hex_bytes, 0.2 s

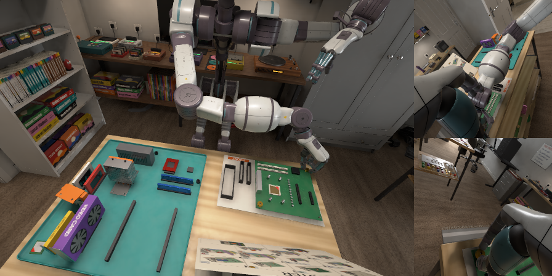R 493 651 548, 4 100 -3, 66 -5 -75, 3, tips 17 41 153, 24 74 155, 9 56 78. L 484 308 760, 0 100 0, 75 0 66, 119, tips 21 12 152, 34 -127 155, 9 -129 155. Base. Camera 694, 4 67 74, 100 -7 0

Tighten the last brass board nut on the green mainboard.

8048028008037FD911FFF81780B80280380C807800800800800800800800800800000800800800800800800800800800800800800
